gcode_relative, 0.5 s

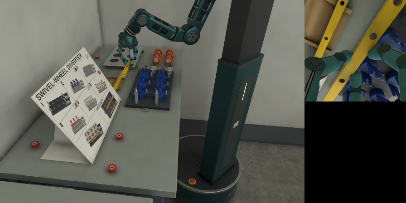R 293 377 129, 1 0 -100, -74 -67 -1, 31, tips 0 -14 154, 24 14 153, -24 14 153. Base. Camera -655 1026 632, 64 -54 -55, -65 -76 1

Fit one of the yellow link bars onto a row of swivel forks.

G91 G1 X-92.1 Y-74.7 Z8.0 A0.1 B0.1 C0.0 S15.7
